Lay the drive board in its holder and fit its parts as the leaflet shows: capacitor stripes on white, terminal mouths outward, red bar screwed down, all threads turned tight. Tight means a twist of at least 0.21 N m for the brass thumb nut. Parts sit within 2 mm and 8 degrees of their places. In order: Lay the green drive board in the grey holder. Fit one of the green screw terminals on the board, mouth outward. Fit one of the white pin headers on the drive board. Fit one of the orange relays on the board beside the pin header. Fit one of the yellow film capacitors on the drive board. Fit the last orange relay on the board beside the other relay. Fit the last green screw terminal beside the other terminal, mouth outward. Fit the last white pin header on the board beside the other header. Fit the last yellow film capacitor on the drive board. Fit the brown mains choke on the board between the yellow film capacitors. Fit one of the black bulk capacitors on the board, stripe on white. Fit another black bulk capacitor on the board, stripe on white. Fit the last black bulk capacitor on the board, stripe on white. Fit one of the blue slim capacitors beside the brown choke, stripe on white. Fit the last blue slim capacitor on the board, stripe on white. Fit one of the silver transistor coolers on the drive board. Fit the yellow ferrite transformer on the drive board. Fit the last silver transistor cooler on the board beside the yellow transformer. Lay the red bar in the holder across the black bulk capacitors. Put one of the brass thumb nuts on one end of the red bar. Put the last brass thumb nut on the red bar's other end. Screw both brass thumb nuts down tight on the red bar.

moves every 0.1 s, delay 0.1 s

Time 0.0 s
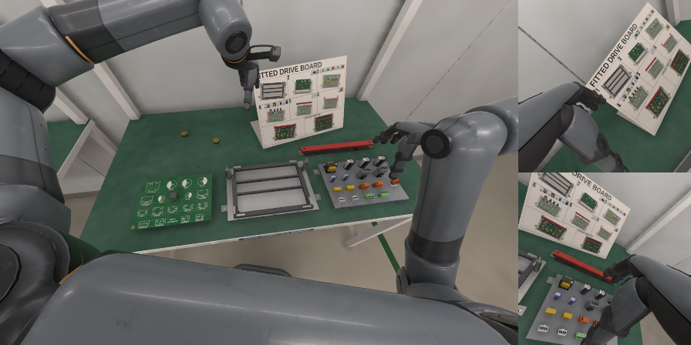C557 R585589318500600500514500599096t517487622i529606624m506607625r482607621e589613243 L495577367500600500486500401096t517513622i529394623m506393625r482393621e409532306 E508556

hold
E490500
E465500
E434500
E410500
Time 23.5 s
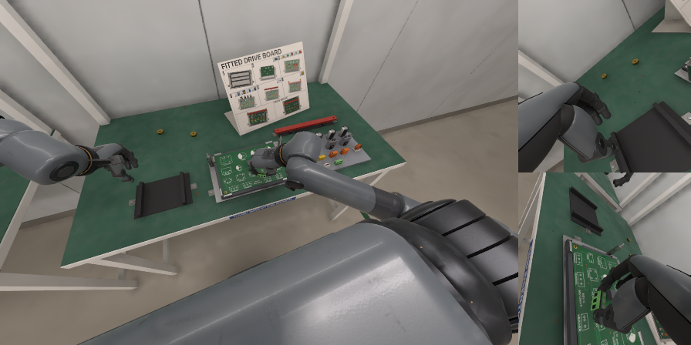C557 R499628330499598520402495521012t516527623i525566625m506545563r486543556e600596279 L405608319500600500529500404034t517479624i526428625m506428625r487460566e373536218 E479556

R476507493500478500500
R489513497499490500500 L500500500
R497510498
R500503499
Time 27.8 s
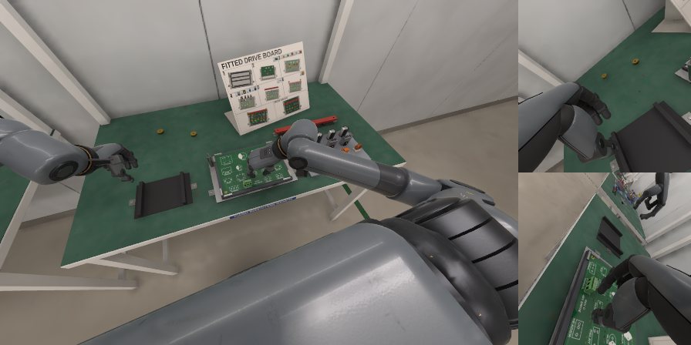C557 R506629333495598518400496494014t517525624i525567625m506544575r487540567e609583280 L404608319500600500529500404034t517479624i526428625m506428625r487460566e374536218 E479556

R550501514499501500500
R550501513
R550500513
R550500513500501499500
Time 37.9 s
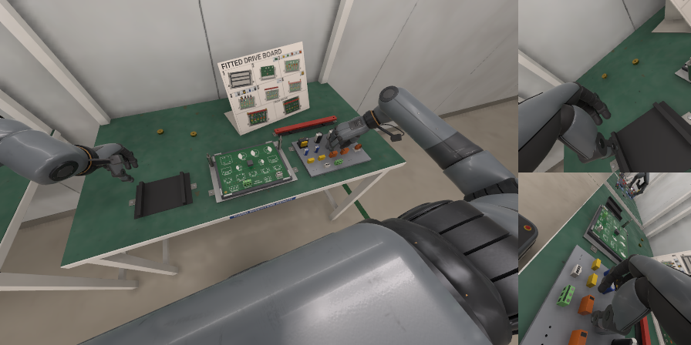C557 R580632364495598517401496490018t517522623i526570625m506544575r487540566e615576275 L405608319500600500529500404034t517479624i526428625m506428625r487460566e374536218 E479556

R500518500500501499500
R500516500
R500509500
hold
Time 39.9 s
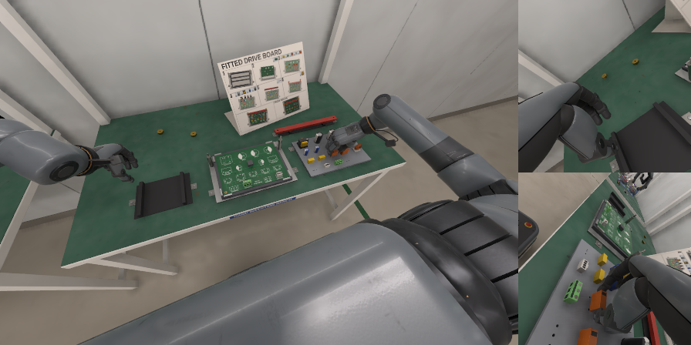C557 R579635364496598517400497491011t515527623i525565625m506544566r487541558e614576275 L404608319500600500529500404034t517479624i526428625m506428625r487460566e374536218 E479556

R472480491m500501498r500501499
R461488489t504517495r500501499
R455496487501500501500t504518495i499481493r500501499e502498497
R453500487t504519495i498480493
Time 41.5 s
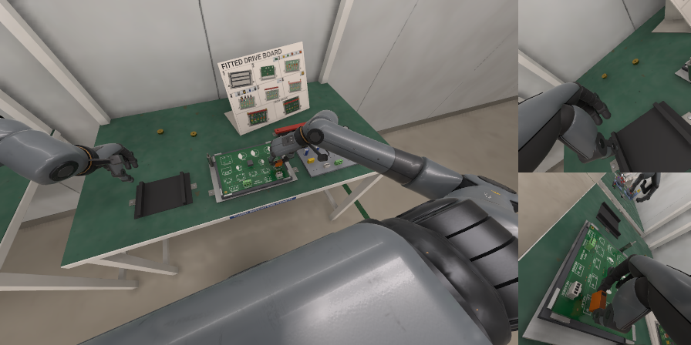C557 R520634348495598519400496493012t516527623i525565625m506545564r486543556e609582282 L405608319500600500529500404034t517479624i526428625m506428625r487460566e374536218 E479556

hold
R500501500t505522493i498478492
R500502500
R500503500
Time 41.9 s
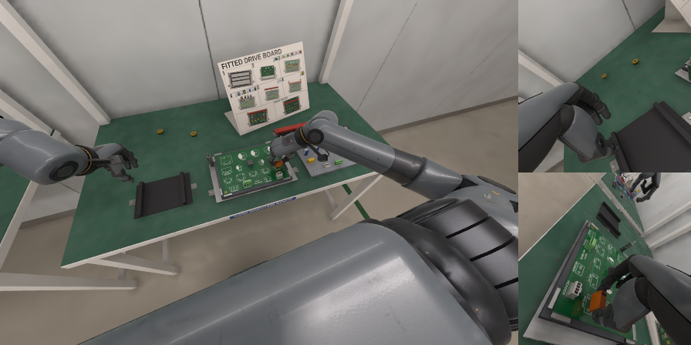C557 R520634348495598518400496493012t516527623i525565625m506545564r486543556e609582282 L405608319500600500529500404034t517479624i526428625m506428625r487460566e374536218 E479556

R499503500
R499503500t505520494i498478492
R499503501
R499502501
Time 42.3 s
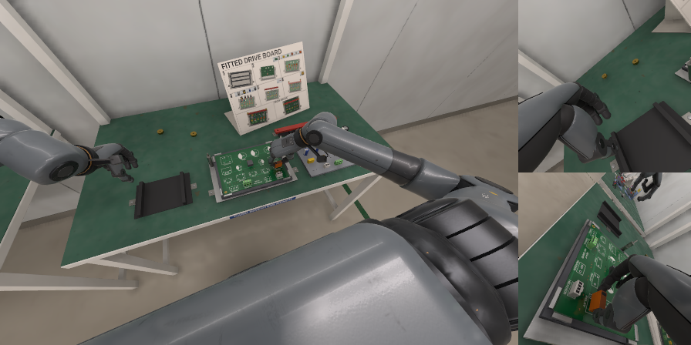C557 R520636348495598518400496493012t516527623i525565625m506545564r486543556e609582282 L405608319500600500529500404034t517479624i526428625m506428625r487460566e374536218 E479556

R499502500t505519494i498480492
R500502499
hold
R500500500t504521494i498479493
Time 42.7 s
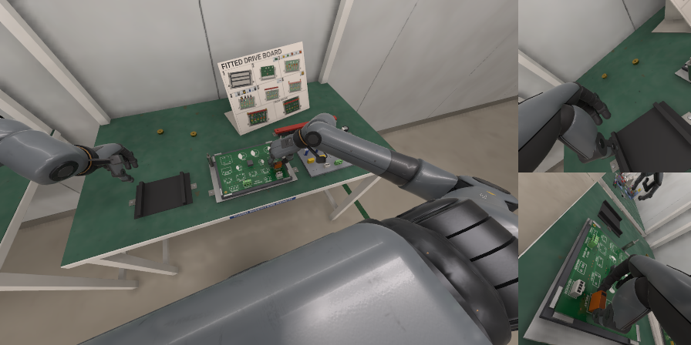C557 R519636348495598518400496493012t517526623i525565625m506545564r486543556e609583282 L405608319500600500529500404034t517479624i526428625m506428625r487460566e374536218 E479556

Rt505523493i498478492
Rt505524492i498477491
R500500500t505522494i498478492
R500501500t505521494i498479492
R500502500t504516496i499484495
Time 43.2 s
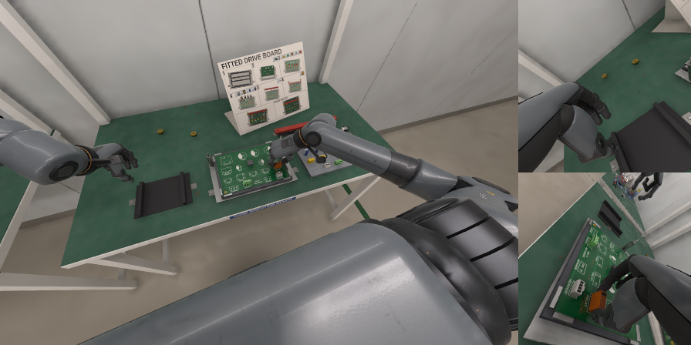C557 R519637348495598518400496493012t516527623i525565625m506545564r486543556e608583282 L405608319500600500529500404034t517479624i526428625m506428625r487460566e374536218 E479556

Rt501505499i499495499
Rt500499500i500501500
Rt500499500i500501500
Rt500499500i500501500
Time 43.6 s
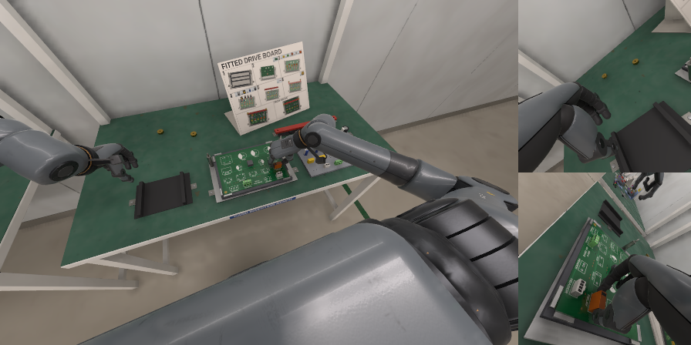C557 R519637348495598518400496493015t516525623i525567625m506545564r486543556e608583282 L405608319500600500529500404034t517479624i526428625m506428625r487460566e374536218 E479556

Rt500498500i500502500
Rt500497500i500503500
hold
Rt500499500m500499504r500499504
Rm500500506r500499505
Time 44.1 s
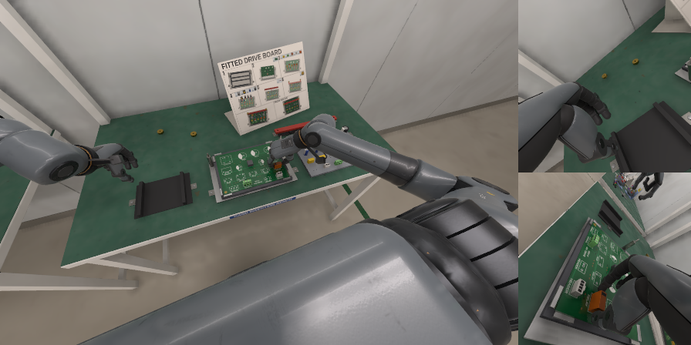C557 R519637348495598518400496493019t516522623i526570625m506545564r486543556e608583282 L405608319500600500529500404034t517479624i526428625m506428625r487460566e374536218 E479556

R500498500t501501500m500500506r500499505
R501489500m500500506r500499505
R505481501t501502500i500499499m500499505r500499505
R521484504t500501500r500499504
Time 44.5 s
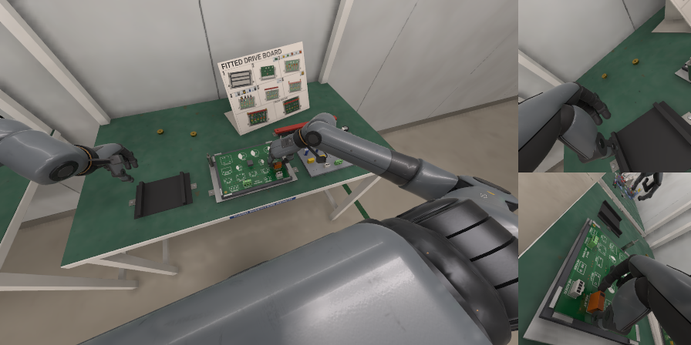C557 R520634348495598519400496493018t517523623i526570625m506544572r487541563e610581282 L405608319500600500529500404034t517479624i526428625m506428625r487460566e374536218 E479556

R538490509499500500500i500499500m500500502
R548496511
R550499512
R549501512
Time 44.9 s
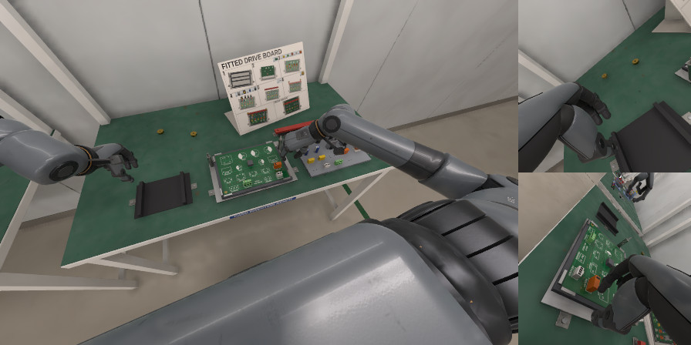C557 R537630352495598518400496493017t517524623i526569625m506544575r487540566e615575276 L405608319500600500529500404034t517479624i526428625m506428625r487460566e374536218 E479556

R545501511499499499500
R533505508
R519509505
R508508502
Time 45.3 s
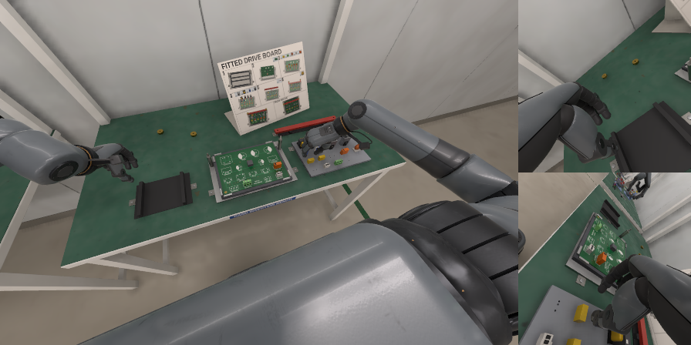C557 R554631356495598517400496492017t517524623i526569625m506544575r487540566e616575273 L404608319500600500529500404034t517479624i526428625m506428625r487460566e374536218 E479556

R502503500
hold
hold
R500508500
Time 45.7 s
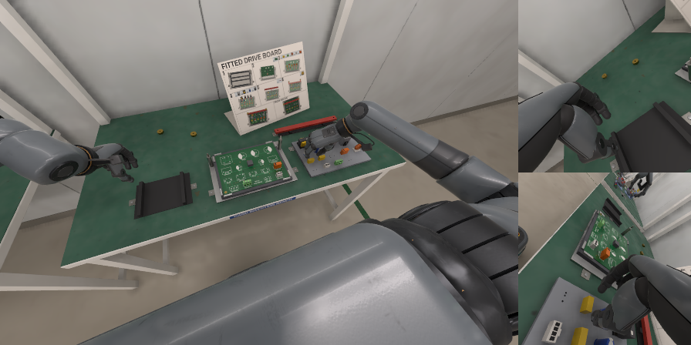C557 R555633356495598517400496492017t517524623i525569625m506544575r487540566e616575273 L405608319500600500530500404034t517479624i526428625m506428625r487460566e374536218 E479556

R500516500
R500517500
R500515500
R500509500
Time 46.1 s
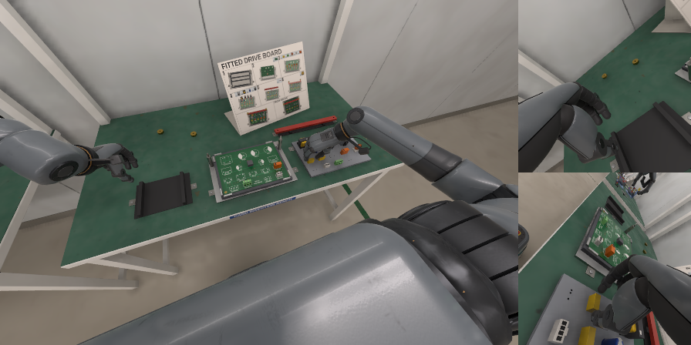C557 R555638356495598517400496492017t517524623i526569625m506544575r487540566e615577273 L405608319500600500529500404034t517479624i526428625m506428625r487460566e374536218 E479556

hold
hold
Rt500502500i500496500
Rt500504500i499494500
Rt500504500i499494500
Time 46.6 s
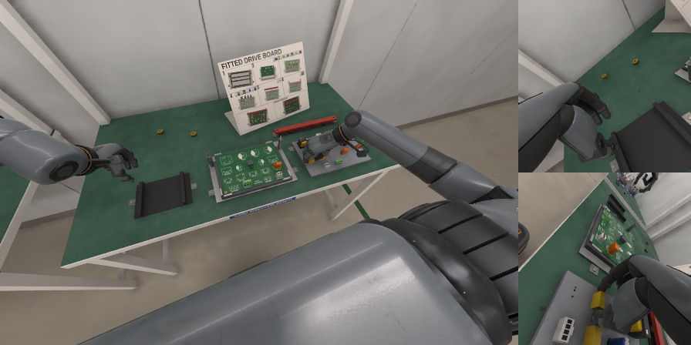C557 R555640356495598517400496492015t517524623i525567625m506544575r487540566e614578273 L405608319500600500529500404034t517479624i526428625m506428625r487460566e374536218 E479556

Rt500504500i500499499
Rt500505499i499492498
Rt502517495i499481493m500500497r500500498
Rt503527490i497471487r500500497
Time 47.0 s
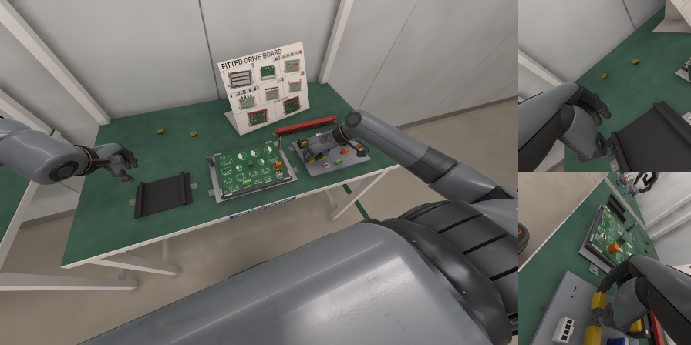C557 R555640356495598517400496492011t516527623i525564625m506544575r487540566e614578273 L405608319500600500529500404034t517479624i526428625m506428625r487460566e374536218 E479556

Rt504529489i497470486m500500497
Rm500500497r500500497
Rt506526491m500500497r500500497
Rt506524491i498473488m500500497
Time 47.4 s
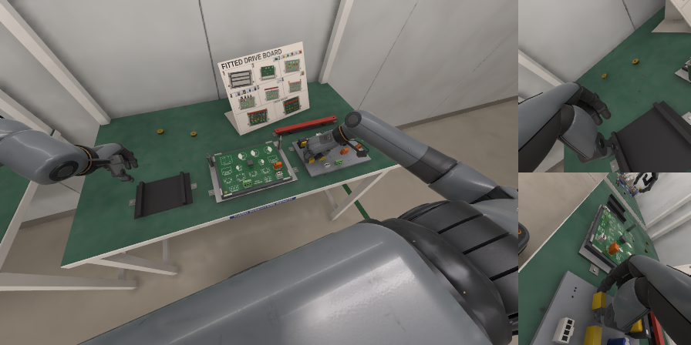C557 R555640356495598517400496492008t514529623i525563625m506544570r487540562e614578273 L405608319500600500529500404034t517479624i526428625m506428625r487460566e374536218 E479556

Rt506522492i498475489m500500497r500500497
Rt506520493i498477490m500500497
R500498500t505519495i498478492m500500497r500501497
R500489500t505519495m500500497
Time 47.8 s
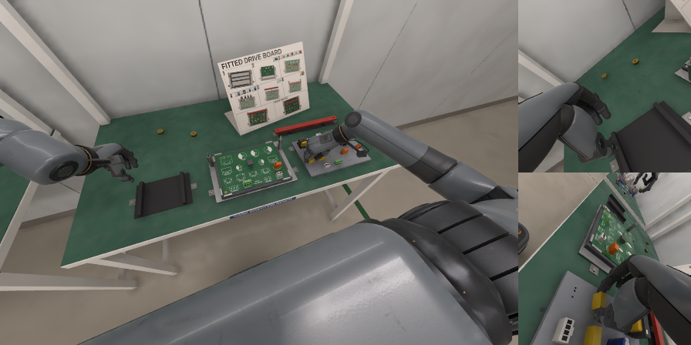C557 R555640356495598517400496492009t515528623i525563625m506544566r487540559e614578273 L405608319500600500529500404034t517479624i526428625m506428625r487460566e374536218 E479556

R497478499i498479492e505488500
R486473495t505519494i498480492m500501498r500501499
R474473492500501500500t505517495i498483493
R462483489t505516496i499484494r500501499
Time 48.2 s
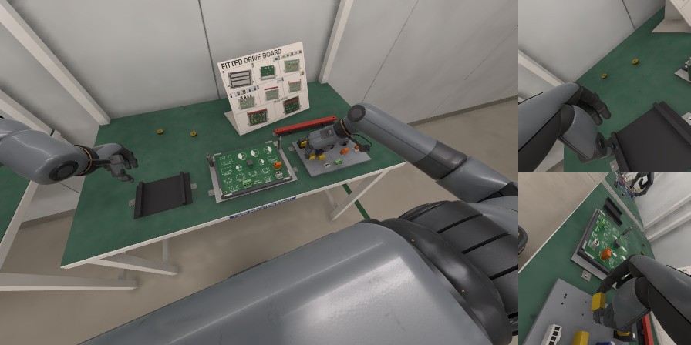C557 R550631355495598517400496493010t515527623i525563625m506545563r487542557e616573274 L404608319500600500529500404034t517479624i526428625m506428625r487460566e374536218 E479556

R454493488
R450499487t505518495i499483494
R450500486
R450500485501501501500
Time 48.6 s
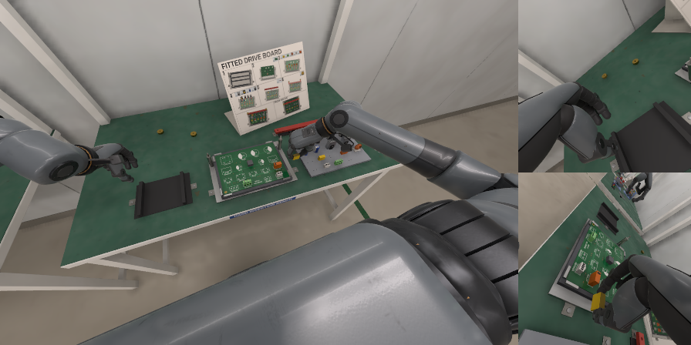C557 R530628350496598517400497493011t516527623i525563625m506545563r486543556e613575280 L405608319500600500530500404034t517479624i526428625m506428625r487460566e374536218 E479556

R450499486
R450499486
R452501486
R458505488
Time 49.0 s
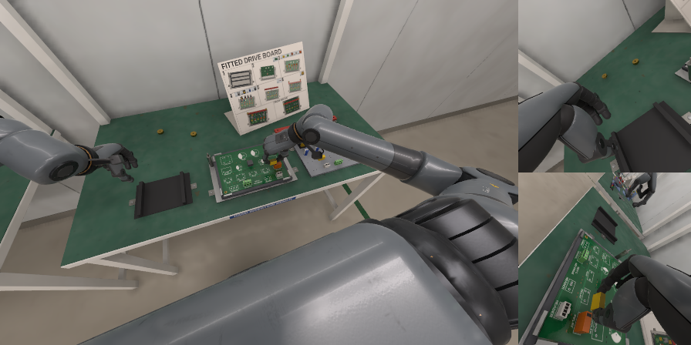C557 R508628344496598518400497494010t516527623i525563625m506545563r486543556e605583289 L405608319500600500530500404034t517479624i526428625m506428625r487460566e374536218 E479556

R467510491501501501500
R480515494
R492516497
R498511499
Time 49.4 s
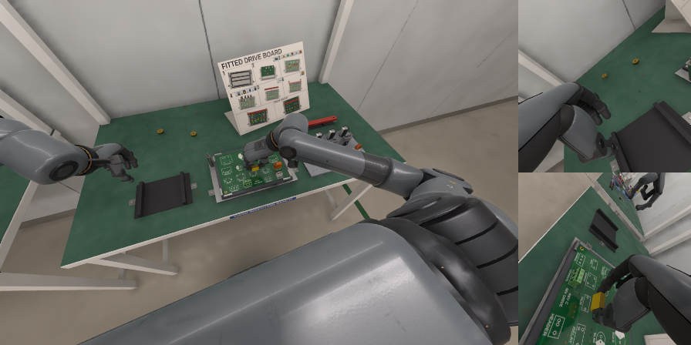C557 R496633340495598518400496495011t516527623i525563625m506545563r486543556e599590291 L405608319500600500529500404034t517479624i526428625m506428625r487460566e374536218 E479556

hold
hold
hold
R500501499501499500500
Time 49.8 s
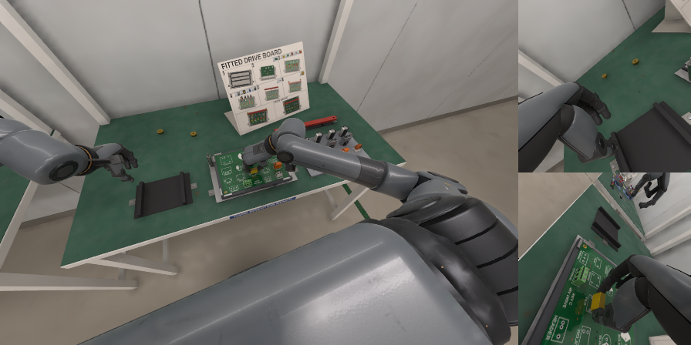C557 R496635340495598519400496495011t516527623i525563625m506545563r486543556e599590290 L405608319500600500529500404034t517479624i526428625m506428625r487460566e374536218 E479556

R499502499502499501500
R499503500501499501500
R499503501
R498502501
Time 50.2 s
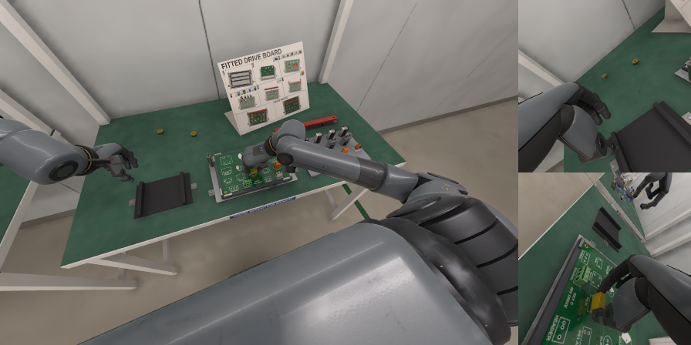C557 R495636340494598520400495494011t516527623i525563625m506545563r486543556e598591290 L404608319500600500529500404034t517479624i526428625m506428625r487460566e374536218 E479556

R498502501
R500502501
R501502500
hold
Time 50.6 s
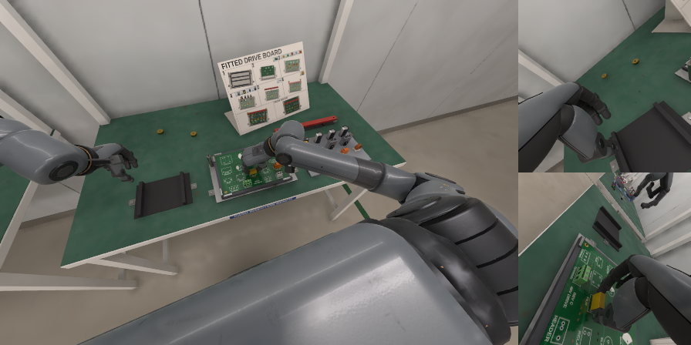C557 R495637340494598520400495493010t516527623i525563625m506545563r486543556e598591290 L405608319500600500529500404034t517479624i526428625m506428625r487460566e374536218 E479556

hold
hold
R500502500
R500503500t503514496i499486495
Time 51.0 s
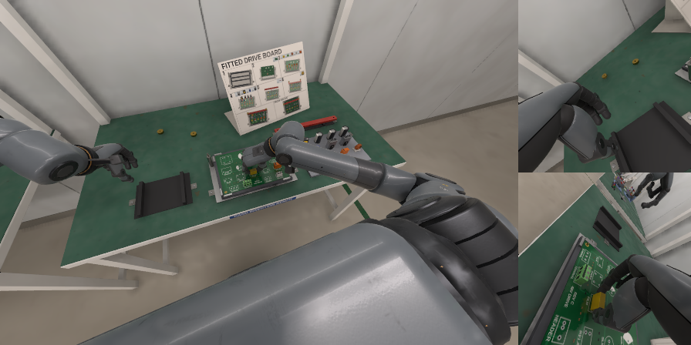C557 R495637340494598520400495494011t516527623i525563625m506545563r486543556e598591290 L405608319500600500529500404034t517479624i526428625m506428625r487460566e374536218 E479556

Rt501505499i500495499
Rt500499500i500501500
Rt500499500i500501500
Rt500498500i500501500
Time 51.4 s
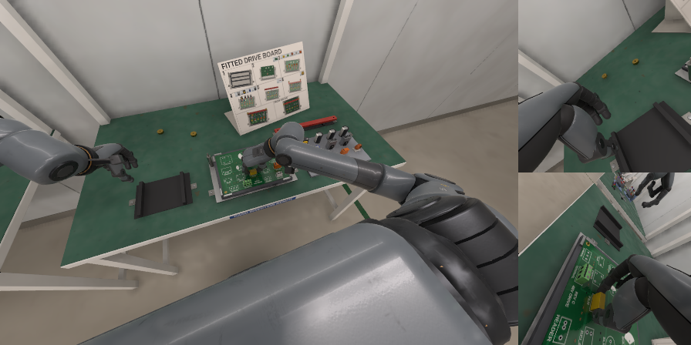C557 R495638340494598520400495494013t516525624i525565625m506545563r486543556e598591290 L405608319500600500529500404034t517479624i526428625m506428625r487460566e374536218 E479556

Rt500498500i500502500
Rt500497500i500503500
hold
Rt501500500i500503500m500499505r500499504
Rm500500506r500499505
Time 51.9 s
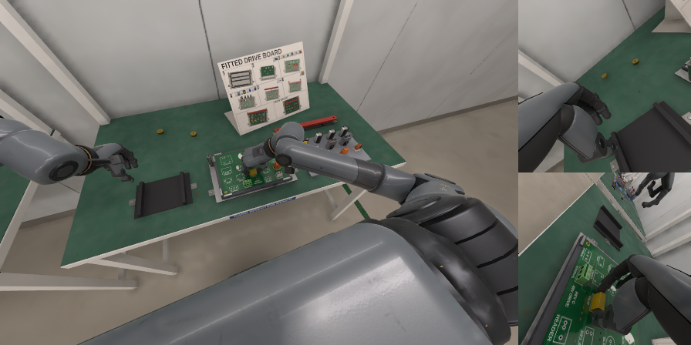C557 R495638340494598520400495494017t516523623i525568625m506545563r486542557e598591290 L405608319500600500529500404034t517479624i526428625m506428625r487460566e374536218 E479556

R500498500m500500506r500500506
R501489500m500500506r500499505
R504480501t500499500m500499505r500499505
R517479504m500499504
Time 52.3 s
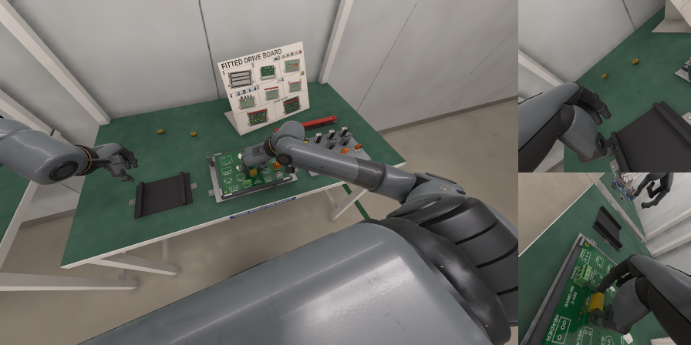C557 R495635341494598520400495494017t517523623i526569625m506544572r487541564e599589291 L405608319500600500529500404034t517479624i526428625m506428625r487460566e374536218 E479556

R532483509
R542490512m500500501
R547497514499499499500e522477484
R549500515
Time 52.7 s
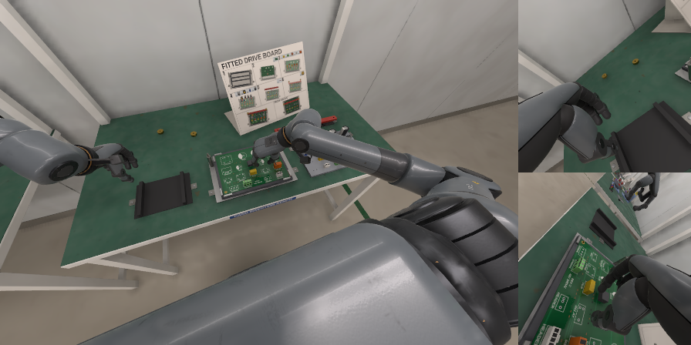C557 R510628345494598520400495493017t517523623i526569625m506544574r487541566e609579285 L405608319500600500529500404034t517479624i526428625m506428625r487460566e374536218 E479556

R548501514
R548501514
R549500515499500499500
R549500515
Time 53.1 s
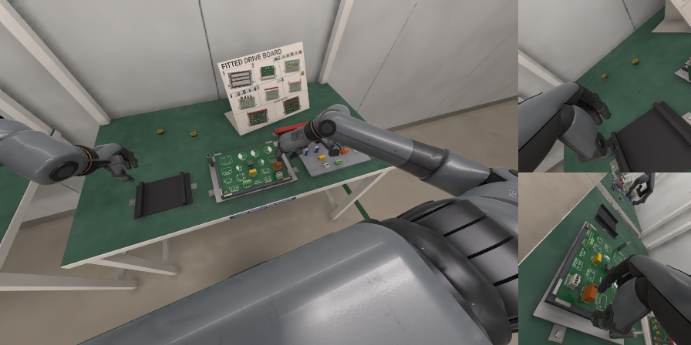C557 R532629351494598520400496493018t517523623i526569625m506544575r487541566e615572278 L405608319500600500529500404034t517479624i526428625m506428625r487460566e374536218 E479556

R549500514
R549501514499499499500
R548501515
R548500515
